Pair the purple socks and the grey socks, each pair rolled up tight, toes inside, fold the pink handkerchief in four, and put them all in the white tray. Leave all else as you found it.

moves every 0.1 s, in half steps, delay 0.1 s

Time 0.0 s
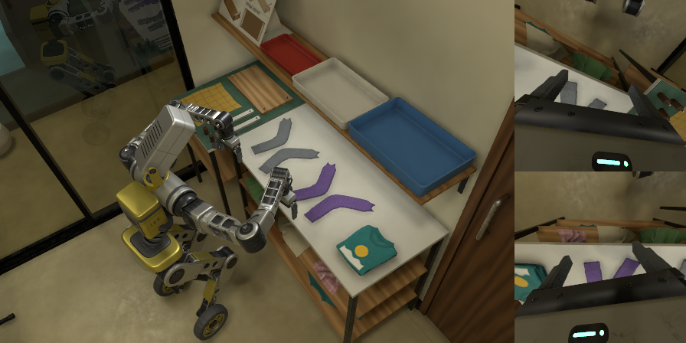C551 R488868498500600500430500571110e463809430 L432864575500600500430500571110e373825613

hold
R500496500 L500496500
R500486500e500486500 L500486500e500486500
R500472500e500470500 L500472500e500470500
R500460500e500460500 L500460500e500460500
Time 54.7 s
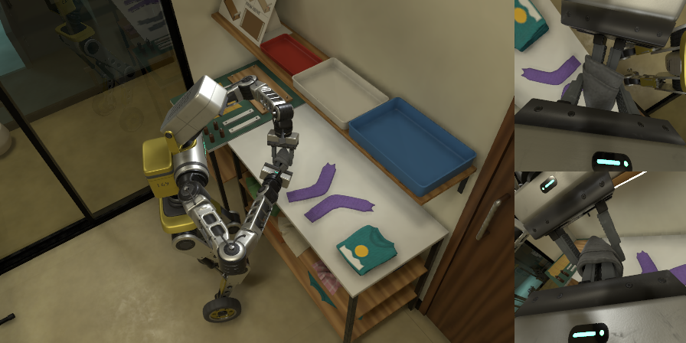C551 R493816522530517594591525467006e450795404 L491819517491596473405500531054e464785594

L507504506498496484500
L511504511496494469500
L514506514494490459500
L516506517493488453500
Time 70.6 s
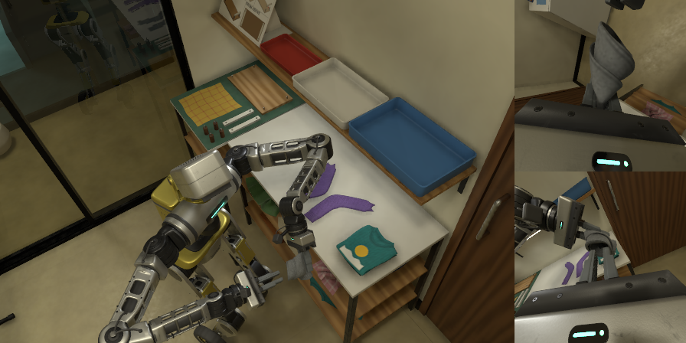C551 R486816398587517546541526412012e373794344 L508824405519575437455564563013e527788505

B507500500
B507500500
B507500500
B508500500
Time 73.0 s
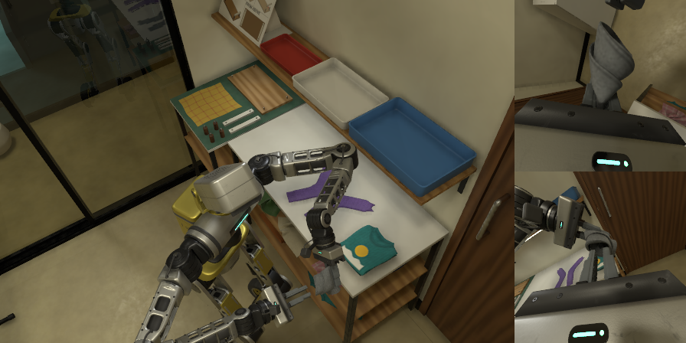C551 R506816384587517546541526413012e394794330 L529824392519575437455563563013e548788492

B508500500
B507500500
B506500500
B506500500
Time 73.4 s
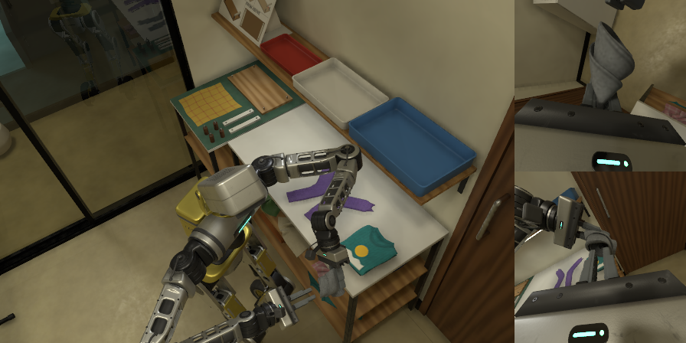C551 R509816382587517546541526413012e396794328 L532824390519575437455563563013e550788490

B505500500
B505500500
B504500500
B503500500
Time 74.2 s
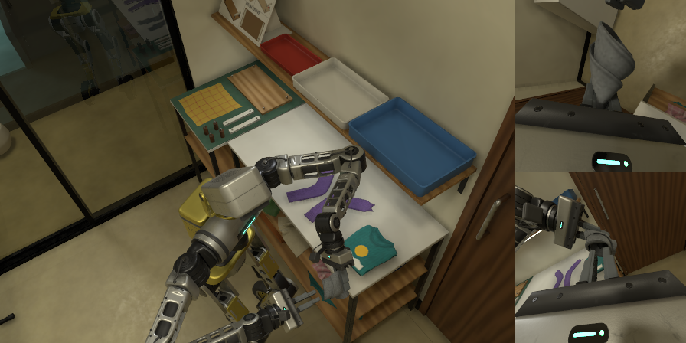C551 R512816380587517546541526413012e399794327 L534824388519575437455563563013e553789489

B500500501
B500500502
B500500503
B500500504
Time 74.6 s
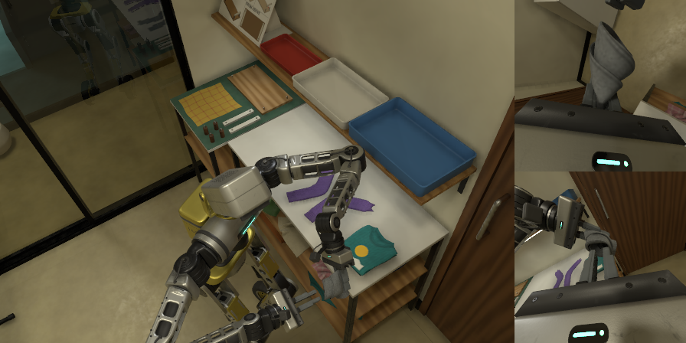C551 R512816381587517546542526413012e400794326 L535824389519575437454563562013e553788489

B500500505
B500500507
B500500508
B500500509
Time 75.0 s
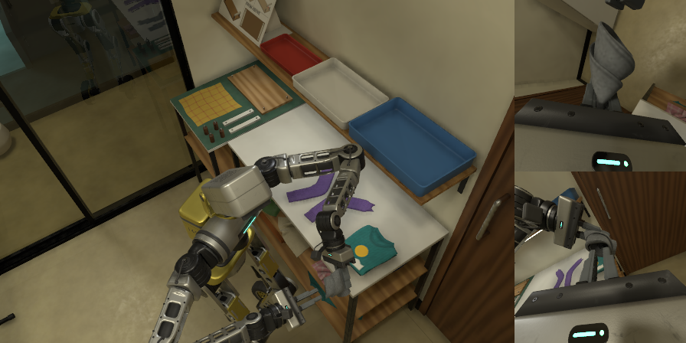C551 R514816382586517548543526414012e402794326 L536824391521575438453563561013e552788491

B500500509
B500500510
B500500511
B500500513
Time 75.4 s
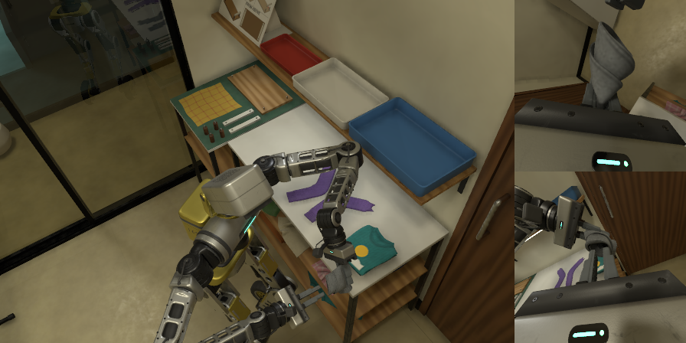C551 R516816385584517551546526415012e406794325 L538824394522575438451563560013e550789495

B500500513
B500500514
B500500515
B500500515
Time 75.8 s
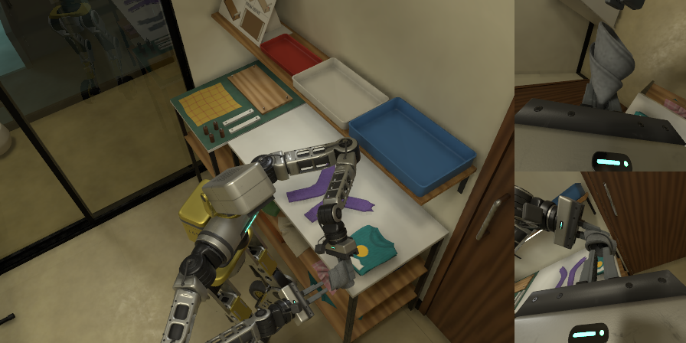C551 R519816388582517555550526417012e412794323 L540824398525575439449563558013e548789500

B500500515
B500500516
B500500517
B500500517
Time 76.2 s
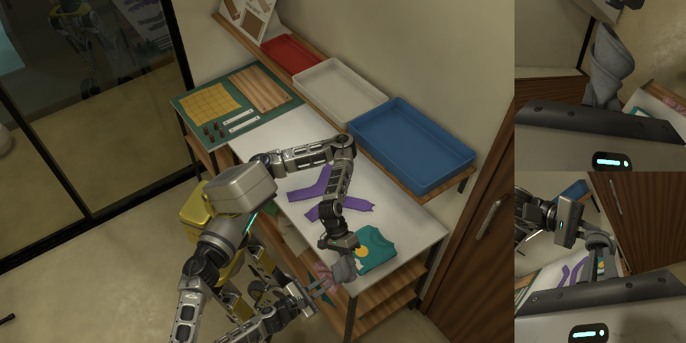C551 R522816392579517559554526420012e418794322 L543824403528575441446563555013e546788505

B500500517
B500500517
B500500518
B500500518
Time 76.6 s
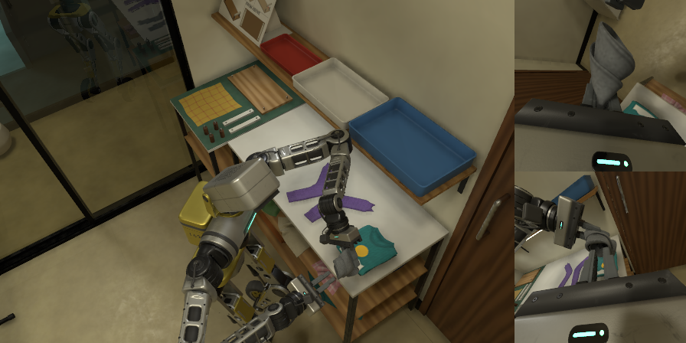C551 R525816397576517563558526423012e425794321 L545824409531575442443563552013e543788511

B500500517
B500500517
B500500517
B500500517
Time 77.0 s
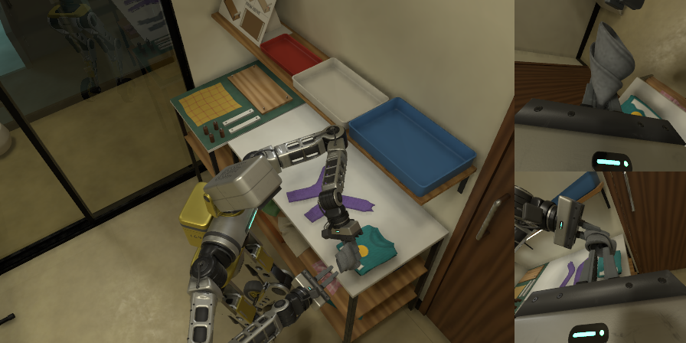C551 R528816402573517567562526426012e432794321 L547824415534575444440563549013e540788517

B500500517
B500500516
B500500515
B500500515
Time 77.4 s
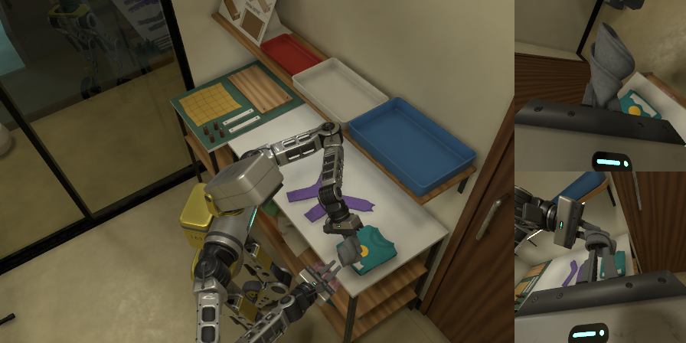C551 R530816406569517570566526429012e439794321 L549824420537576446438563546013e536788522

B500500515
B500500514
B500500513
B500500512
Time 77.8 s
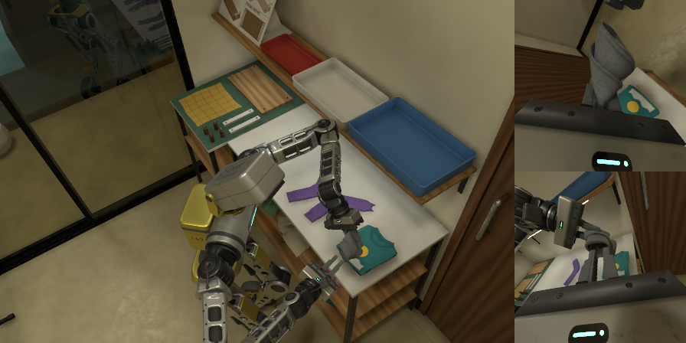C551 R532816410566517573569526432012e444794321 L550824425539576448436563543013e533788526

B500500511
B500500510
B500500509
B500500509
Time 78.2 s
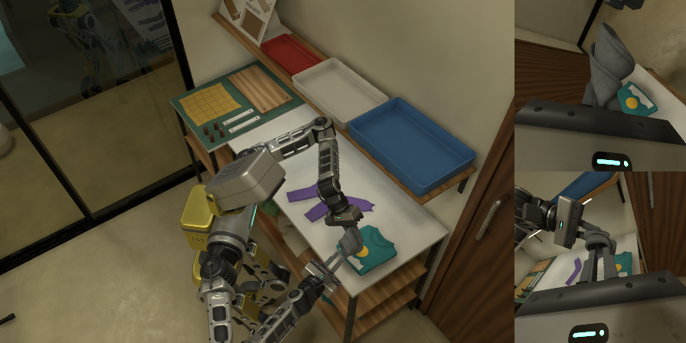C551 R533816413564517575571526434012e449794321 L551824429541576449435563541013e531788529

B500500508
B500500506
B500500505
B500500504
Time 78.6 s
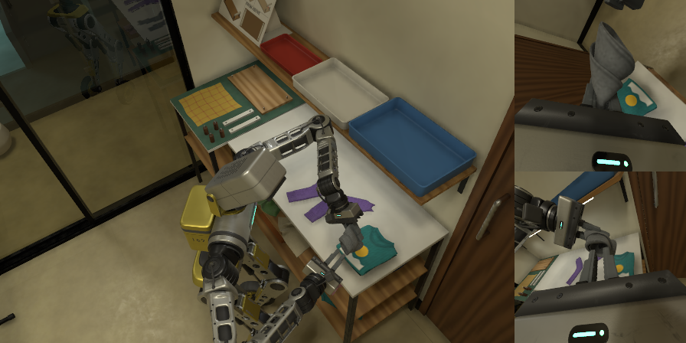C551 R534816415562517577572526436012e451794321 L552824431542576450434563540013e529788531

B500500503
hold
hold
B500500501
B500500502
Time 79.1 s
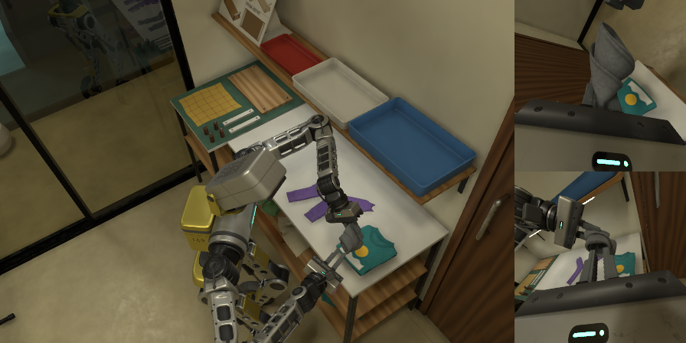C551 R534816416562517577573526436012e452794321 L552824432542576450434563540013e528788531

B500500503
B500500505
B500500506
B500500507
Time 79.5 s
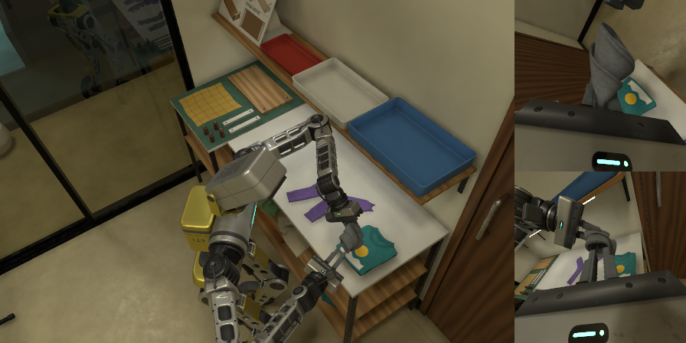C551 R535816417561517578573526437012e454794322 L552824433543576451433563539013e527788533

B500500508
B500500509
B500500511
B500500512
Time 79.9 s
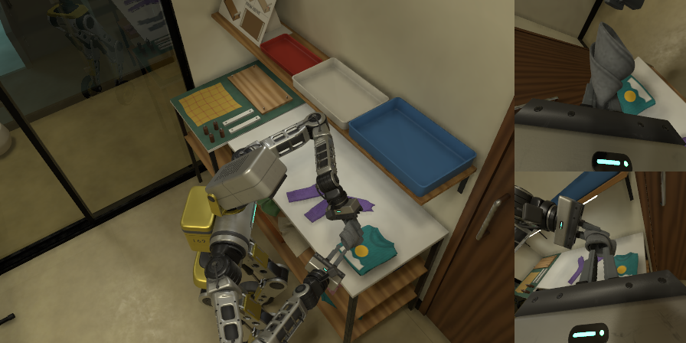C551 R536816420559517579575526439012e458794322 L552824436544576452432563537013e525788535

B500500512
B500500513
B500500514
B500500515
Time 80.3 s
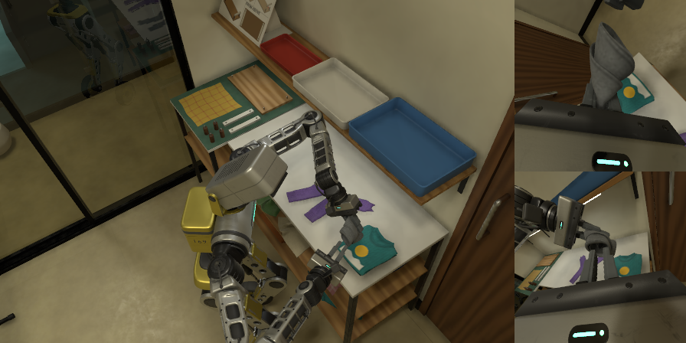C551 R537816423555517582577526442012e463794323 L553824441546576453431563534013e521788539

B500500516
B500500516
B500500516
B500500517
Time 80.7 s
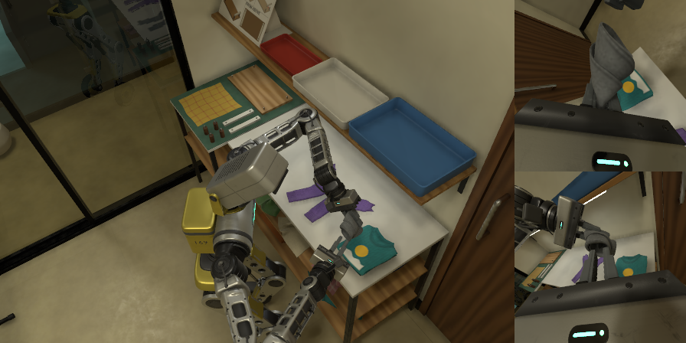C551 R538816428551517584580526446012e469794324 L553824446548576456429563531013e517788543

B500500517
B500500517
B500500518
B500500518
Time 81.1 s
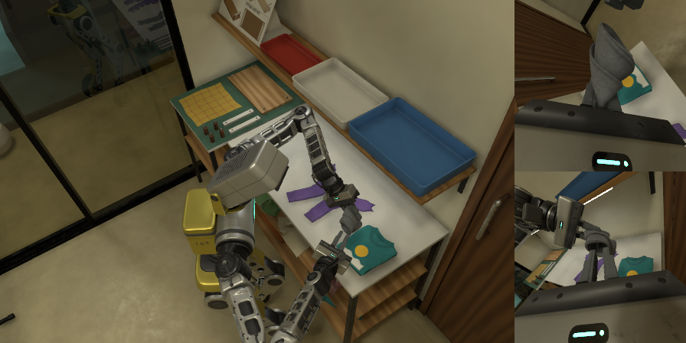C551 R539816434547517587583526450012e476794326 L553824453551576458428563527013e512788547

B500500517
B500500517
B500500517
B500500516
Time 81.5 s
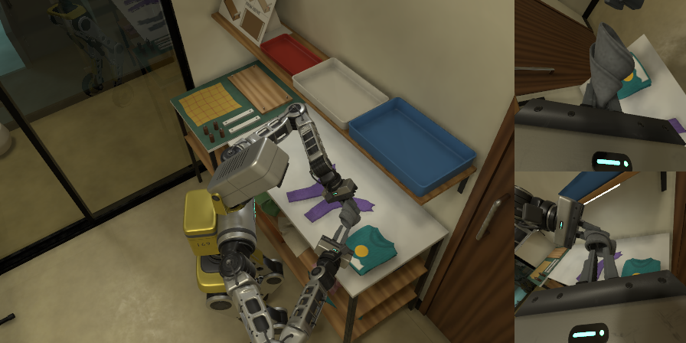C551 R540816439542517589586526455012e483794328 L553824459553576461426563523013e507788551

B500500515
B500500515
B500500515
B500500514
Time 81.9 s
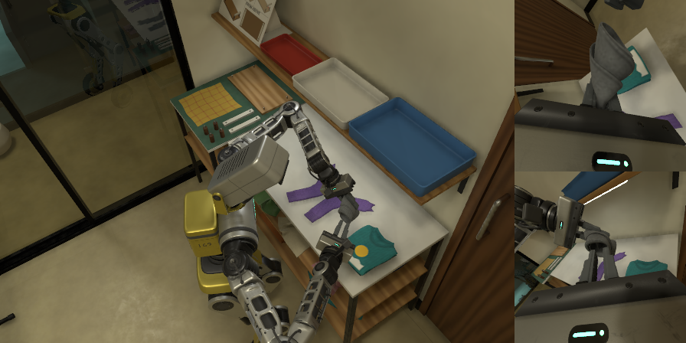C551 R541816444538517591588526459012e489794331 L553824464555576464425563520013e502788554

B500500513
B500500512
B500500511
B500500509
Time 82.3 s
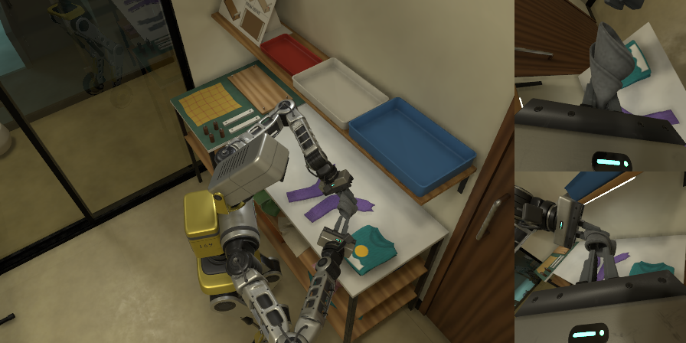C551 R541816448534517593589526463012e493794333 L552824469556576466425563517013e498788556

B500500508
B500500508
B500500507
B500500505
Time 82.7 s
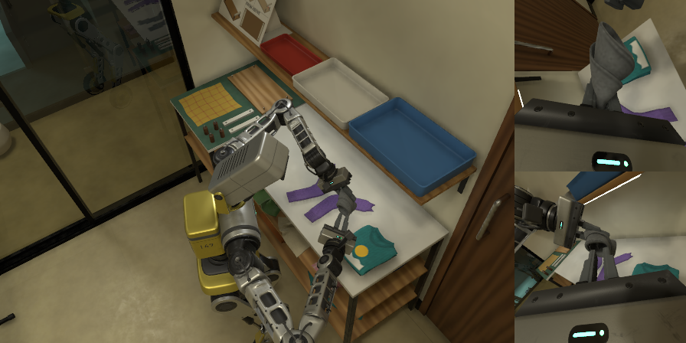C551 R541816451532517593590526465012e496794334 L552824472557576467424563515013e496788558

B500500503
B500500502
hold
hold
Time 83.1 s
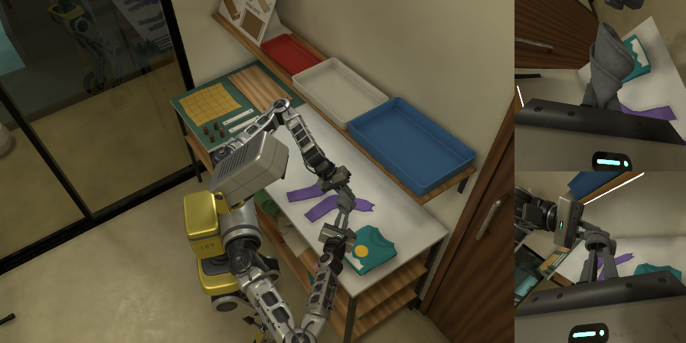C551 R541816452531517594590526466012e497794334 L551824473557576468424563514013e495788558

L492492512502498499500
L484484528504494500500
L472472548507490501500
L462464566510486502500
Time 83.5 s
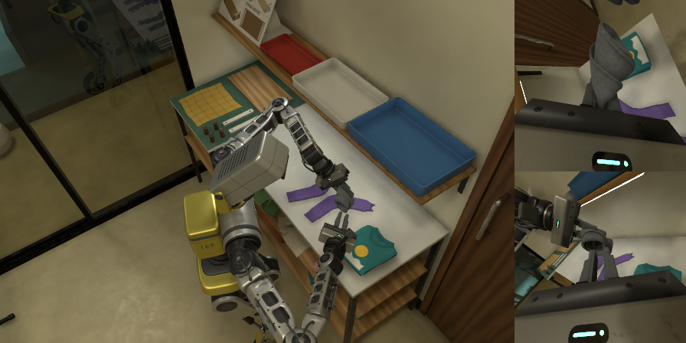C551 R541816452531517594590526466012e497794334 L549822477558576471424563513013e491786561

L454456578512484502500
L451454581512484504500
L451454581512484504500
L452452583514484503500e439476530
